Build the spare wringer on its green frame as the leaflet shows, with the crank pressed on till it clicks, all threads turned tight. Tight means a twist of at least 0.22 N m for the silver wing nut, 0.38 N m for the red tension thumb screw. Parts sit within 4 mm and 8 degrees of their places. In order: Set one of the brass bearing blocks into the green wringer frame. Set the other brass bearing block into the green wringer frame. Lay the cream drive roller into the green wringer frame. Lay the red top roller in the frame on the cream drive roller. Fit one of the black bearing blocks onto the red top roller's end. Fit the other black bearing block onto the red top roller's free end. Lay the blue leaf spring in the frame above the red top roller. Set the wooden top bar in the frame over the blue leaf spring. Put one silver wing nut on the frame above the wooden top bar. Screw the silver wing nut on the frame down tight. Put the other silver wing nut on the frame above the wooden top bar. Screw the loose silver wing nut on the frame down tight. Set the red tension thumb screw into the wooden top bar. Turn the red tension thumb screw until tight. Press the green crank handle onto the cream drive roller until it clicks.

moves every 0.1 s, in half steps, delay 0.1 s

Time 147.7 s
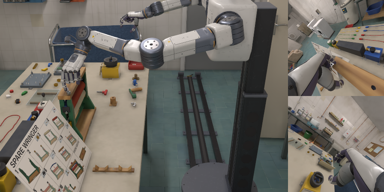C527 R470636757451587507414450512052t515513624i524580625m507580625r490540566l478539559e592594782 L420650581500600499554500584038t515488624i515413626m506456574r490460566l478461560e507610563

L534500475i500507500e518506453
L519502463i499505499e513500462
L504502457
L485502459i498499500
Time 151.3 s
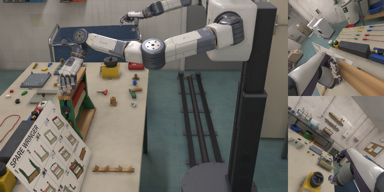C527 R470635757451587507414450512052t515513624i524580625m507580625r490540566l478539559e592594782 L417650571500600500554500584027t515479624i515416625m506456574r490460566l479461559e507608559

L497500496t501488497m500500497r500500497l501500497
L499500497t500488497i502518497m500500497r500500497
L501498498t499491498m500500497r500500497l500500498
L500498500t498492498i501516497m500500497r500500497l500500498
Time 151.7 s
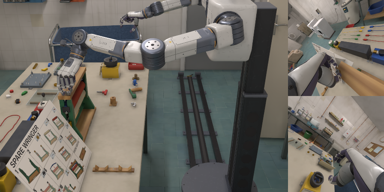C527 R470636757451587507414450512052t515513624i524580625m507580625r490540566l478539559e592594782 L416650570500600500554500584012t518467622i516424625m506456570r490460562l479461556e507608559

L500498500t498493499i501516497m500500497l500500498
L502498501500504500500t497494499m500500497r500499497l500499498
L504500500500512500500t498493499i502515497m500500497l500499498
L506500501500528500500t498493498i502516497m500500497
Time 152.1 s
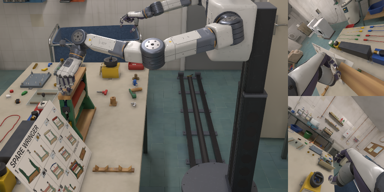C527 R470636757451587507414450512052t515513624i524580625m507580625r490540566l478539559e592594782 L416650569500600499554500584005t519462621i515428625m506456566r490460559l479461553e507608560

L504502500500546500500t497492498m500499498r500499499l500499499
L504502500501556498500i502517496
L505502498501560498500t496492497r499499499l500499499
L504500493500560500500t497499500i500501500r499499499l500499499
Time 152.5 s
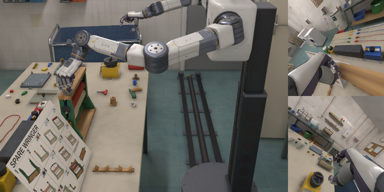C527 R470636757451587507414450512052t515513624i524580625m507580625r490540566l478539559e592594782 L416650570500600500576500566000t520458621i517440623m506455563r490459557l478459551e511610552

L503500490502562501500t494519504i498490504m500501508r500501507l501502506e527502449
L502502492502560501500t493525505i498491504l501502506e523496456
L505504496500540500500t492528505i499494502e517502473
L502498501500498500500t492529504l500500502
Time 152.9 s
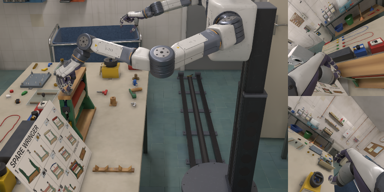C527 R470635757451587507414450512052t515513624i524580625m507580625r490540566l478539559e592594782 L416650569500600500594500533000t520457621i516436625m507456567r490460560l479460554e515610542

Lt490531504m500500502r500500502l500500502
Lt490531503m500500502r500500502
L513502498t492531503m500500502r500500502l500500502
Lt492533502m500500502
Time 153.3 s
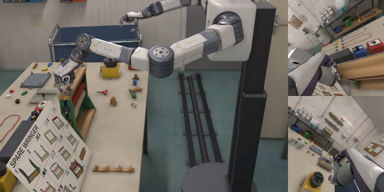C527 R470636757451587507414451512052t515513624i524580625m507580625r490540566l478539559e592595782 L414649570499600500596501529004t516464622i515433626m507456572r490460565l479461558e515610543

Lt492535502
Lt491536501
Lt491536501
Lt491536501
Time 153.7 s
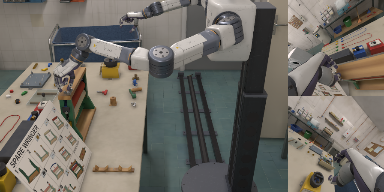C527 R470636757451587507414451512052t515513624i524580625m507580625r490540566l478539559e592595782 L414649569499600501596501530006t516466622i515433626m507456574r490460566l478461560e515610543

L516496499499500497500t491536501
L516488499499498497500t491536501
L519484499499490497500t492536501
L521490499499482497500
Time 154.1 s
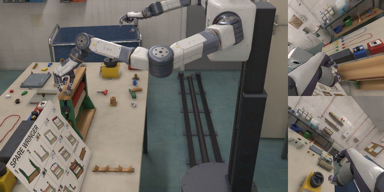C527 R469636757451587507414451512052t515513624i524580625m507580625r490540566l478539559e592595782 L414648569499600500595501530010t515470623i515433626m507456574r490460566l478461560e515609543

L513494500498476499500t499509501
L504492497498472499500t505481501
L501496498500476500500t506476501
L503496499500480500500t505482499
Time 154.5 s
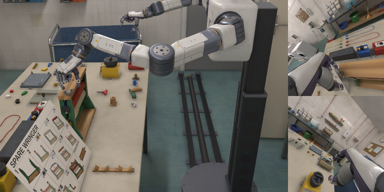C527 R471635757451587507414450512052t515513624i524580625m507580625r490540566l478539559e592595782 L417646569500600500590500543036t509496625i515433626m507456574r490460566l478461560e514609545

L504496497500486500500t502491499
L503496499
hold
hold
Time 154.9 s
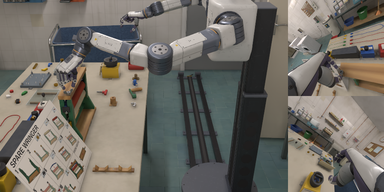C527 R470635757451587507414450512052t515513624i524580625m507580625r490540566l478539559e592595782 L417645569500600500584500554014t515474625i515433626m507456574r490460566l478461560e513608546

hold
hold
hold
L500500500500490500500
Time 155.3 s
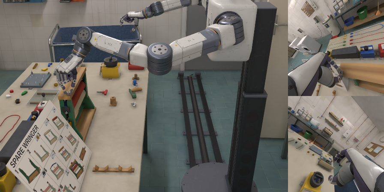C527 R470636757451587507414450512052t515513624i524580625m507580625r490540566l478539559e592595782 L417645569500600500584500554014t515474625i515433626m507456574r490460566l479461560e513608546

L500500500500478500500
L499502502500470500500
L498502499500466500500e482488531
L500502500498464499500
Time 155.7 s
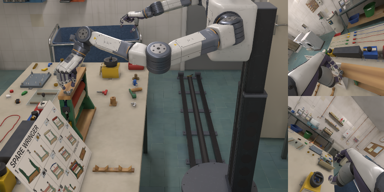C527 R470635757451587507414450512052t515513624i524580625m507580625r490540566l478539559e592595782 L417645569500600500577500564014t515474625i515433626m507456574r490460566l478461560e511608549

L500500500498464499500
L499502502500464500500
L497500501500464500500
L500502500500464500500
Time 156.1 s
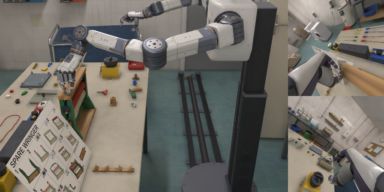C527 R470635757451587507414450512052t515513624i524580625m507580625r490540566l478539559e592594782 L417645569500600500557500582014t515474625i515433626m507456574r490460566l479461560e508606557

L500502500500464500500
L498502499500464500500
L497500501500462500500
L499502502498464499500
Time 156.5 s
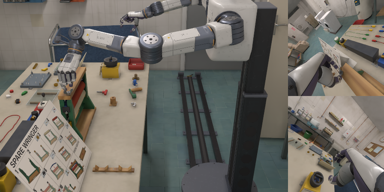C527 R470635757451587507414450512052t515513624i524580625m507580625r490540566l478539559e592594782 L417646569500600500534499594014t515474625i515433626m507456574r490460566l479461560e505604567

L499504502498466499500
L499508502500476500500
L503514499499484502500e500468595
L506520497e503484567
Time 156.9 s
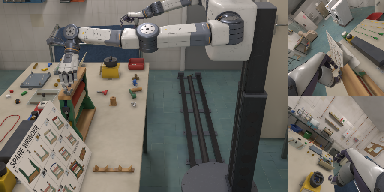C527 R470636757451587507414450512052t515513624i524580625m507580625r490540566l478539559e591594782 L416646569500600501512499599014t515474625i515433626m507456574r490460566l479461560e502598584

L504520497e502502522
L496516498500506500500e497530449
L495508497500514500500e500538410
L500504496500518500500e501538411
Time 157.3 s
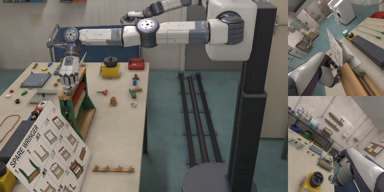C527 R470635757451587507414450512052t515513624i524580625m507580625r490540566l478539559e592594782 L416650569500600500510500600014t515474625i515433626m507456574r490460566l479461560e503598589

L503500499501518498500
L502500501503522499500
L501498503500532500500
L500500500500540500500
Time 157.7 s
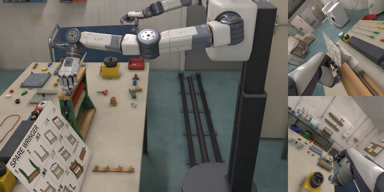C527 R470635757451587507414450512052t515513624i524580625m507580625r490540566l478539559e592594782 L416650569501600500521500598014t515474625i515433626m507456574r490460566l479461560e504604574

L499500497500542500500
L499500497502542501500
L500500500502544501500
L499500502500536500500t497498499
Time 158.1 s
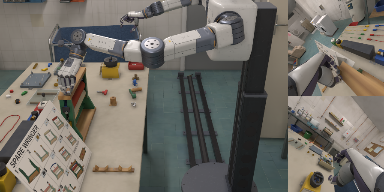C527 R470635757451587507414450512052t515513624i524580625m507580625r490540566l478539559e592594782 L417650569501600500550500586015t518475625i515433626m507456574r490460566l479461560e507608561

L497500501500520500500t495498499
Lt494498499i501502499
Lt493498499
Lt492497499
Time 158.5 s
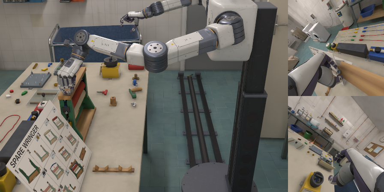C527 R470635757451587507414450512052t515513624i524580625m507580625r490540566l478539559e592594782 L417650569501600500563500577015t519474624i515432626m507456574r490460566l479461560e509610555

Li501502500
Lt492497500i501503500
L498500499500504500500t492497500
L498500499500518500500t491497499
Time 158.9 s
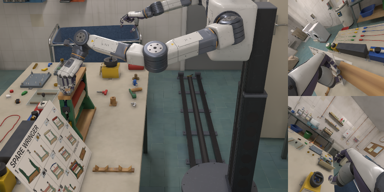C527 R470635757451587507414450512052t515513624i524580625m507580625r490540566l478539559e592594782 L417650569500600500563500577015t517474624i515432625m507456574r490460566l479461560e509610555

L498500499500534500500
L500500500500530500500t491496498i501504499
hold
hold
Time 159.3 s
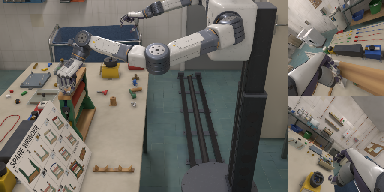C527 R470635757451587507414450512052t515513624i524580625m507580625r490540566l478539559e592594782 L417650569501600500575500566014t517474625i515432626m507456574r490460566l479461560e511611551

Lt490496498
hold
L498500499i502505499
hold
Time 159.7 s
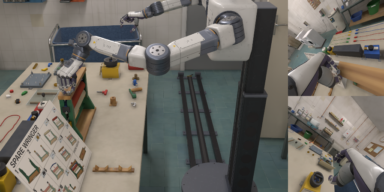C527 R470636757451587507414450512052t515513624i524580625m507580625r490540566l478539559e592594782 L417650569501600500575500566014t516474624i515432625m507456574r490460566l479461560e511611551

Lt490495498
L500500500500512500500
L500500500500530500500
L501500498500536500500t492495499
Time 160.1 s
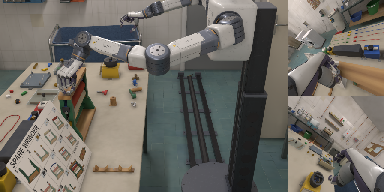C527 R470635757451587507414450512052t515513624i524580625m507580625r490540566l478539559e592594782 L417650569501600500576500566014t516474624i515433625m507456574r490460566l479461560e511611550

L501498498502522501500
Lt495495499
L501500498500502500500t496495499
hold
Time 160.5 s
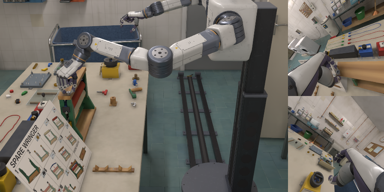C527 R470635757451587507414450512052t515513624i524580625m507580625r490540566l478539559e592594782 L416650569500600500586500551013t512473625i516433625m507456574r490460566l479461560e513612547

Lt497496499
Li500505500
L499500497500504500500t497496498
L499500497500518500500t498496498
L501500498500534500500
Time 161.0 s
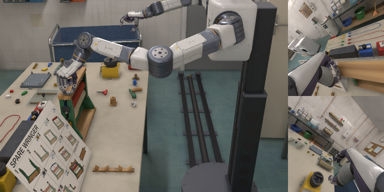C527 R470636757451587507414450512052t515513624i524580625m507580625r490540566l478539559e592594782 L416650569500600500586500550013t513473625i515434626m507456574r490460566l479461560e513612547

L501500498500530500500t498495499i501504499
Li501504499
hold
Li501504499
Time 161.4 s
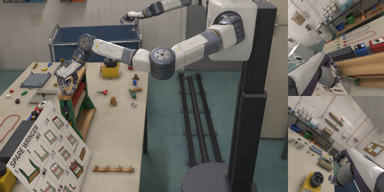C527 R470635757451587507414450512052t515513624i524580625m507580625r490540566l478539559e592594782 L417650569500600500593500536014t517474624i515433626m507456574r490460566l479461560e515612544

Lt494494498
Li501504498
hold
L499500502500512500500
L499500502500530500500t493494498e509494482
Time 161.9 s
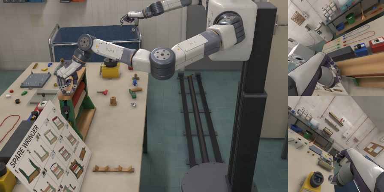C527 R470635757451587507414450512052t515513624i524580625m507580625r490540566l478539559e591594782 L417650569500600500594500535014t516473624i515433625m507456574r490460566l479461560e515612543

L498498499502534501500
L498498499502522501500
Lt492494499
Li502505500
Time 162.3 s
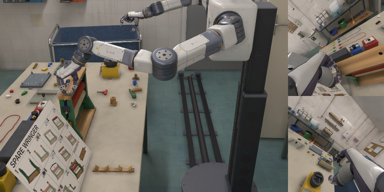C527 R470635757451587507414450512052t515513624i524580625m507580625r490540566l478539559e591594782 L417650569500600500598500519014t517473624i515433625m507456574r490460566l479461560e517612541

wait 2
Lt491494498i502506499
L497500501500504500500
L499500502500520500500
L499500502500536500500
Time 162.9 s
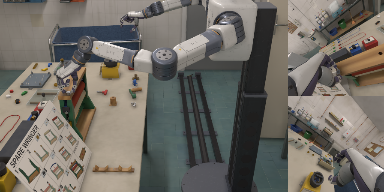C527 R470635757451587507414450512052t515513624i524580625m507580625r490540566l478539559e592594782 L417650569500600500598500518014t516474625i515433626m507456574r490460566l479461560e517612541

L500500500500532500500t491494498
Lt490494497
hold
L499500502
